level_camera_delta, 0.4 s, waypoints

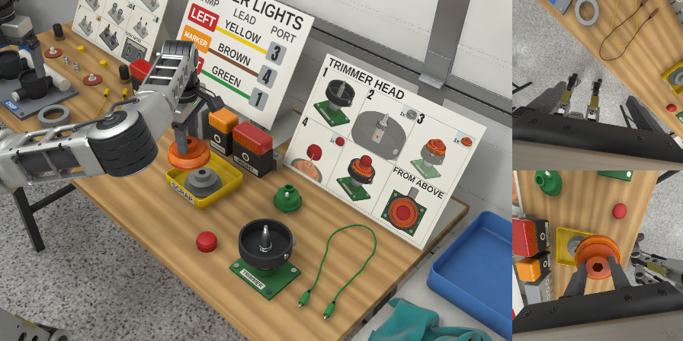R -145 774 958, 0 100 1, -37 1 -93, 39. L -535 685 1110, 0 100 0, 97 0 -26, 110. Camera 981, 0 67 75, 100 0 0

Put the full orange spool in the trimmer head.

R600498388499503500490 L500500500500500500500
